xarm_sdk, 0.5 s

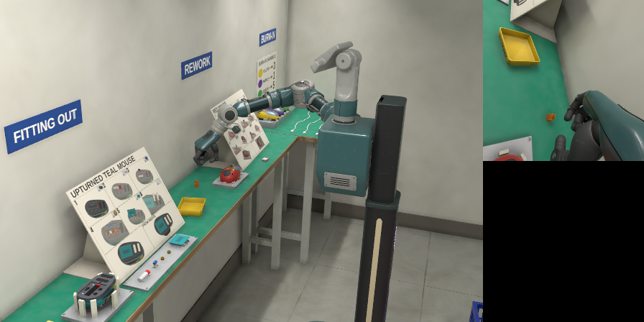R 617 -174 869, 5 -10 -99, 63 78 -5, 14, tips 18 27 106, 17 68 107, 6 43 74, -10 41 65, -22 40 59. Base. Camera -220 1731 1656, 32 -88 -35, -94 -34 1
arm.set_servo_cartesian([616.7, -174.1, 869.3, -177.1, 5.8, 141.3])
arm.set_gripper_position(123)
arm.move_thumb(17.7, 26.7, 106.2)
arm.move_index(17.2, 67.6, 107.4)
arm.move_middle(6.4, 43.5, 73.8)
arm.move_ring(-10.2, 40.7, 65.2)
arm.move_little(-21.7, 39.6, 58.6)
base.move(0.0, 0.0, 0.0)

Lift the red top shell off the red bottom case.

arm.set_servo_cartesian([553.2, -261.5, 900.0, -179.0, 1.8, 101.1])
arm.set_gripper_position(119)
arm.move_thumb(17.7, 26.8, 106.2)
arm.move_index(17.0, 67.5, 107.3)
arm.move_middle(6.3, 43.5, 74.0)
arm.move_ring(-10.2, 39.9, 66.0)
arm.move_little(-21.3, 38.6, 60.0)
